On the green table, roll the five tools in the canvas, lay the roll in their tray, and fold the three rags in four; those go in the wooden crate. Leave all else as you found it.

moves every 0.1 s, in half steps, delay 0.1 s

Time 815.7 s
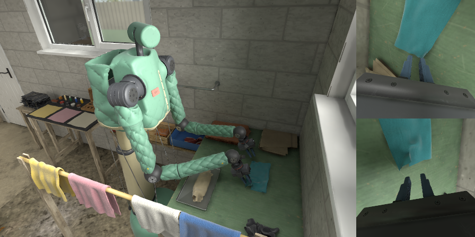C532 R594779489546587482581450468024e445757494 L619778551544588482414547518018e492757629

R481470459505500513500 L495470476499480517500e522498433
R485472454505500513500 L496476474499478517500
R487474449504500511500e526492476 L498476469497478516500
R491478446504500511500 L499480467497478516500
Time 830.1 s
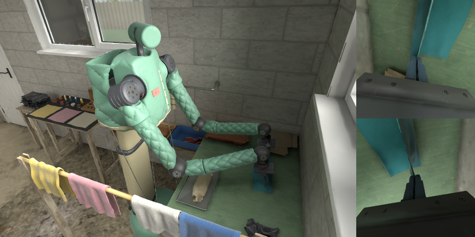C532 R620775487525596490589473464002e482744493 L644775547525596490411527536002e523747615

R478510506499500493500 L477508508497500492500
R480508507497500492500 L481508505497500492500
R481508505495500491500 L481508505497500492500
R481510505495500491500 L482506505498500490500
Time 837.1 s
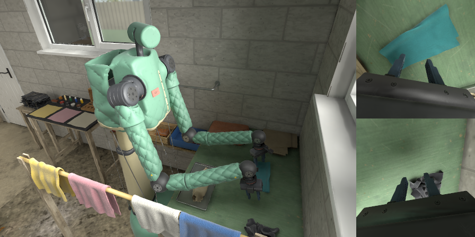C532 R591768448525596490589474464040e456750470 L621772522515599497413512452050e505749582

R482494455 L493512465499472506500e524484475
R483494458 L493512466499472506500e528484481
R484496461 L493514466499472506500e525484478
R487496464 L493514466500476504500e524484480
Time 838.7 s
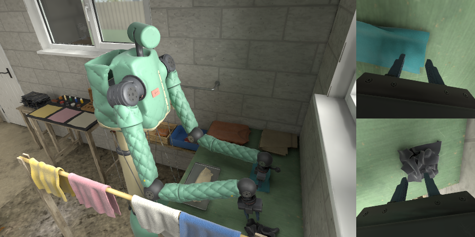C532 R581768421523597491590476464040e450747457 L615788494503600505458506409050e515741571

hold
hold
hold
hold
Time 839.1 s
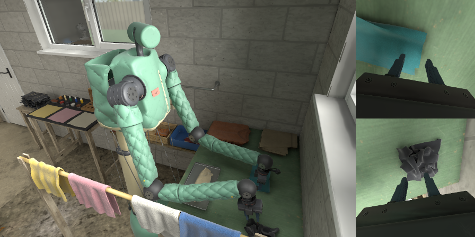C532 R581767420523597491590476464040e450747457 L615790492502600505463506407050e517740572

L499498502
R497496501
R497494501
hold
hold
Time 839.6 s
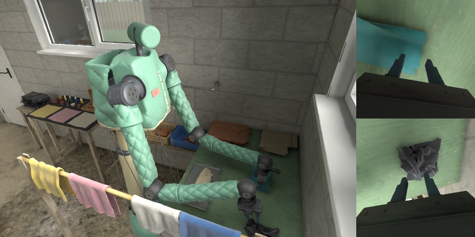C532 R581767419523597491590476464040e450747457 L615790492502600505463506407050e517740571

hold
L498506504
L498514504
L498518504
L499518502
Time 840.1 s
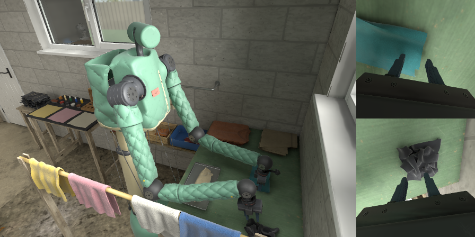C532 R581767420523597491590476464040e450747457 L615792492502600505463506407050e517740572

L499518502
L497518503
L498518504
L498516504
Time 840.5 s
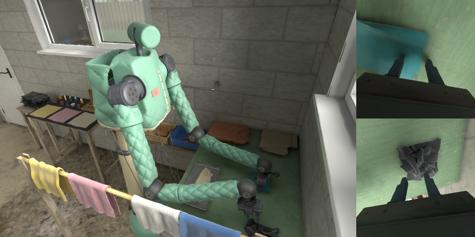C532 R581767419523597491590476464040e450747457 L615797492502600505463506407050e516741572

L498508504
hold
hold
L499502506502500501492
L502502512
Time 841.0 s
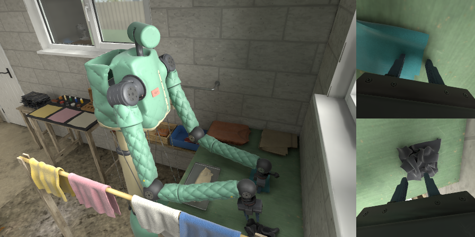C532 R581767420523597491590476464040e450747457 L615798492502600505463506407051e517740572

L503502514
L504500517501500498492
L504500517
R498496504 L504500517503500499492
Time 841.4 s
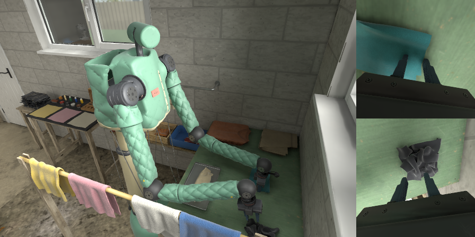C532 R581767419523597491590476464040e450747457 L615798494502600505463505407037e517741573

L504500517502500501500
L503500514500500500492
hold
L498500504500500500492
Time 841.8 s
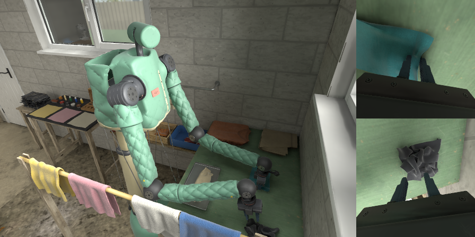C532 R581767420523597491590476464040e450747457 L616798496502600505463506407022e517741574

L498500504
L499500502500500500494
L499500502500500500493
hold
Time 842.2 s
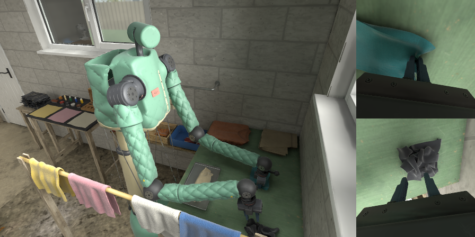C532 R581767420523597491590476464040e450747457 L617798496502600506463506407005e517741574

hold
hold
L498486504
L499474506497500501500
L503466508497500501495
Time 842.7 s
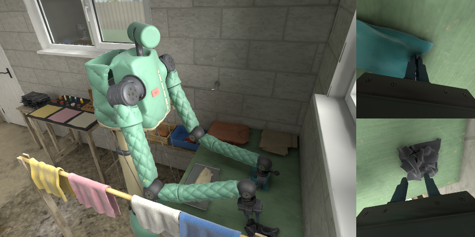C532 R581767420523597491590476464040e450747457 L617796497502600505463506407004e517741575

L504464511497500501500
L505462513
L504464515497500501500
L504464517493500501500
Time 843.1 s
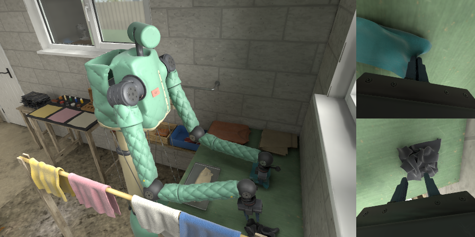C532 R581767420523597491590476464040e450747457 L618790498502600504463504407003e517742575

L505462518489500504500
L506462522487500505500
L509462524487500505500
L509468525489500504500
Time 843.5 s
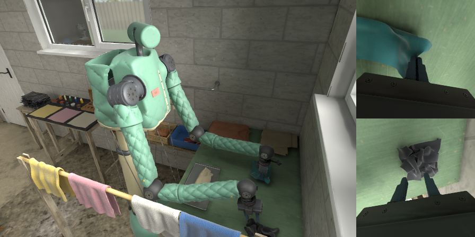C532 R581767420523597491590476464040e450747457 L619782503498600495463495407003e517743578

L510468526489500504500
L508472527489500504500
L508476527488500503500
L510480528489500504500
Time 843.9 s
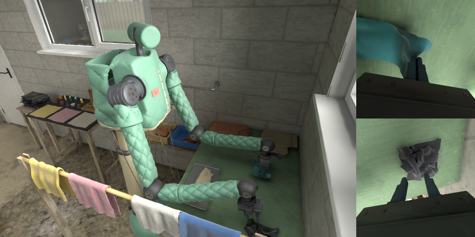C532 R581767420523597491590476464040e450747457 L621777507496599489463488408003e517743580

L509480530489500504500
L509482530489500504500
L507486529489500504500
L509488530489500504500
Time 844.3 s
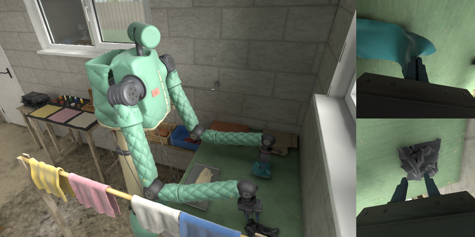C532 R581767420523597491590476464040e450747457 L624773513493598481463479409003e518744583

L510492528489500506500
L511494531489500504500
L511496531489500504500
L510500533489500504500
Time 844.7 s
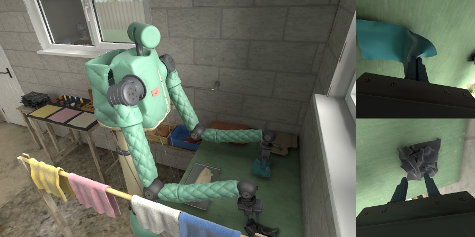C532 R581767420523597491590476464040e450747457 L626772519489596473464471411003e519744586

L510500533489500504500
L512500533489500504500
L512500533489500504500
L511502531489500504500
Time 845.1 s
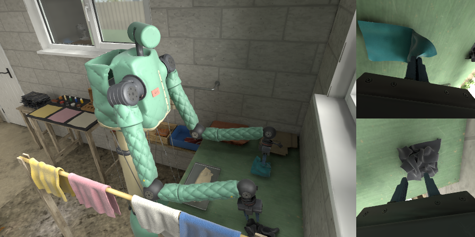C532 R581767420523597491590476464040e450747457 L629773526486593467465464413003e519745589

L509502530489500504500
L509504530489500504500
L509506530489500504500
L509510530490500502500
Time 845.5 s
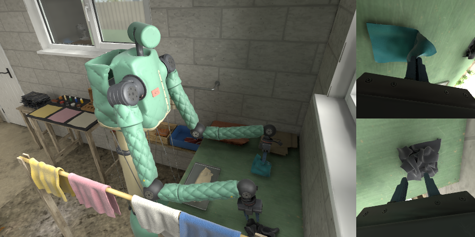C532 R581767420523597491590476464040e450747456 L631775531483590460466457416003e520745592

L511514531490500502500
L510518528488500503500
L509518525488500503500
L506518522489500504500
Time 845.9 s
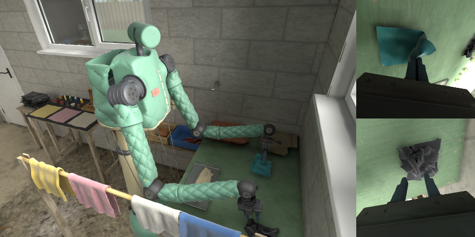C532 R581767420523597491590476464040e450747456 L633778536482587454467450420003e521745594

L506518522491500505500
L505518519492498503500
L504518517492498503500
L504520515492500503500
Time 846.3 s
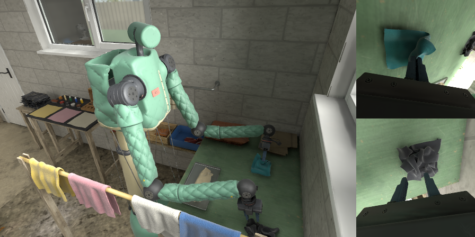C532 R581767420523597491590476464040e450747456 L634783540479583448470444423003e522745596

L504518515493500501500
L503518514493500501500
L501518513493500501500
L503518512495500502500
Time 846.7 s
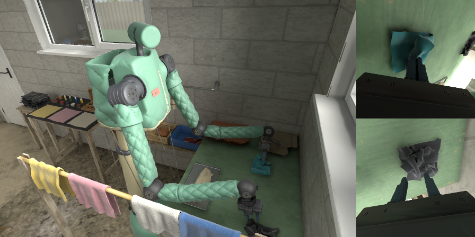C532 R581767420523597491590476464040e450747456 L635787543478580445470440425003e522745597

L502520510494500504500
L501520507492500503500
L500520504493500501500
L498510504
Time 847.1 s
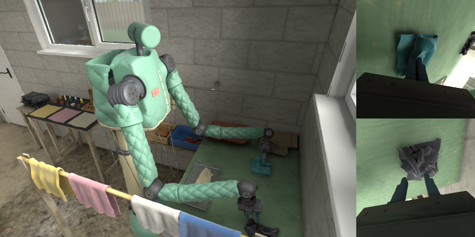C532 R581767420523597491590476464040e450747456 L636792544477577441471436428003e524745598

hold
hold
L497498501
hold
hold
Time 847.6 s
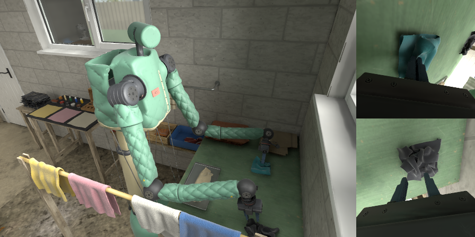C532 R581767420523597491590476464040e450747456 L636793544477577441471436429003e523745599

hold
L500498504497500503500
L502498505492500503500
L501500507492500503500
L501500507492500503500
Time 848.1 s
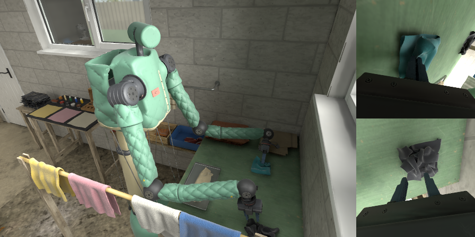C532 R581767420523597491590476464040e450747456 L636793545476575438472433431003e525744599

L501500507492500503500
L502500505493500501500
L500500504496500500500
hold
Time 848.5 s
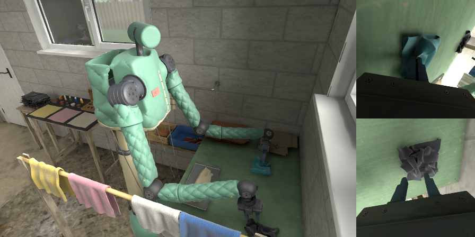C532 R581767420523597491590476464040e450747456 L637793546474571435473430434003e525744599

hold
hold
L497498501500500500521
hold
hold
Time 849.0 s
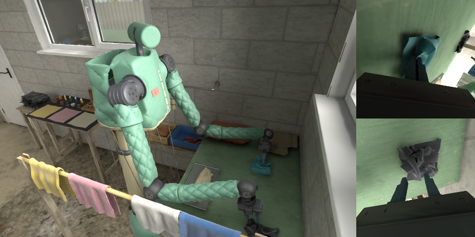C532 R581767420523597491590476464040e450747456 L637793546474571434474429434004e526744599

hold
hold
hold
hold
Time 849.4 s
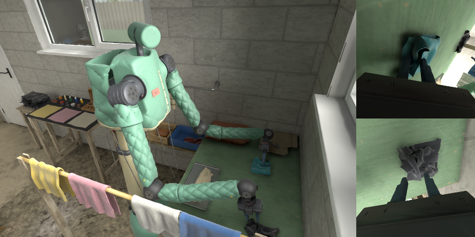C532 R581767420523597491590476464040e450747456 L637794546474571434474429434024e525744599

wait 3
L499496502
L500494504
L501494509
L503492512
L504490515502500501500
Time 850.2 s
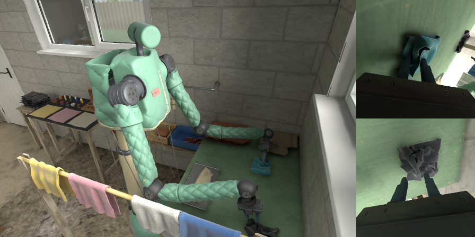C532 R581767420523597491590476464040e450747456 L637793547474571434474429434024e526744600

L504488515503500499500
L504488515
L504486515
L504484515503500499500
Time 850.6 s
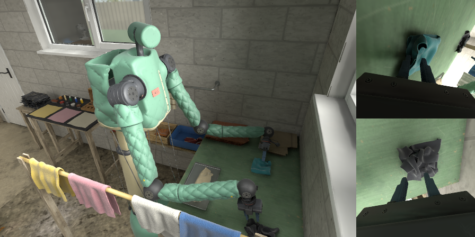C532 R581767420523597491590476464040e450747456 L639791550474572435473430433024e526744601

L504482517505500498500
L504480517508500497500
L504476517508500497500
L504474515508500497500
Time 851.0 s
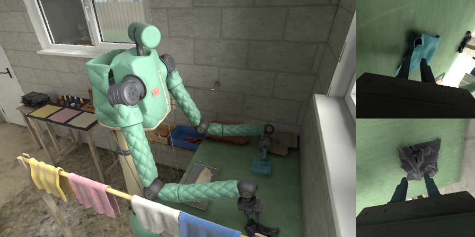C532 R581767420523597491590476464040e450747456 L640788553475575438472434430024e527744603

L503472514511500496500
L501470507513500495500
L497468501519500491500e507496494
L494468493524500491500e504498491
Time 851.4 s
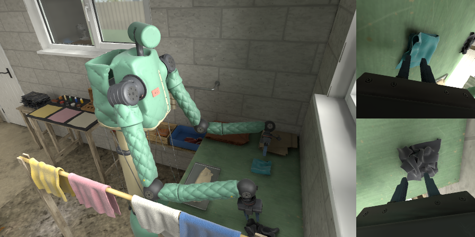C532 R581767420523597491590476464040e450747456 L641782555479582447469443424024e527744604

L489466484526500490500
L487466479528500490500
L486470477528500490500
L485478474526500490500
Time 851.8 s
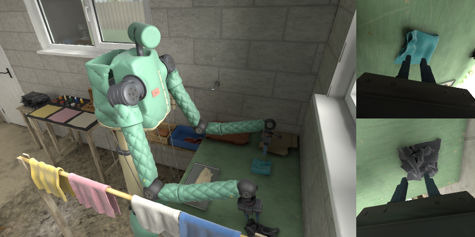C532 R581767420523597491590476464040e450747456 L638776551486592464466461414024e525745603

L483482469524500491500
L481486463524502491500
L481486457524500491500
L477490451524500491500
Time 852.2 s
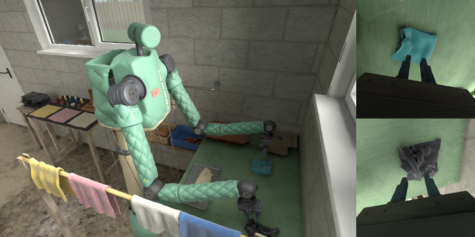C532 R581767420523597491590476464040e450747456 L635773544492597479464477410024e524745601

L475492446524500491500
L480494456518500493500
L488494477
L496498498
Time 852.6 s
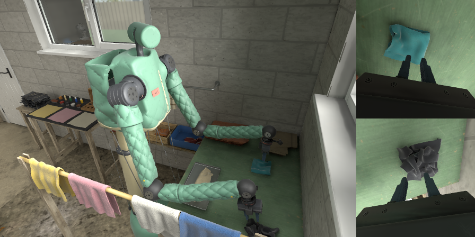C532 R581767420523597491590476464040e450747456 L631772534498600494463493407024e524745597

hold
L498498504
hold
hold
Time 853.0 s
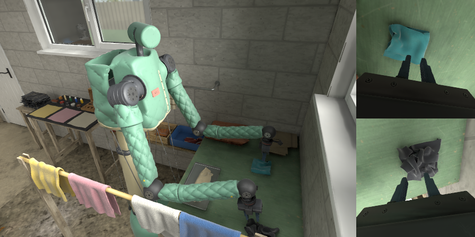C532 R581767420523597491590476464040e450747456 L631772534497600494463493407024e523745597

L497496503
hold
hold
hold
L495512496503500499530
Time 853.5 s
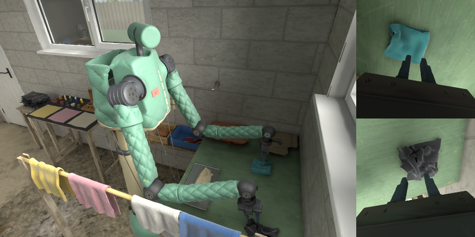C532 R581767419523597491590476464040e450747456 L631772534497600494463493407024e523745597

L492526488505500498500
L487534484506500496500
L489532484506500496500
L490532489508500497500
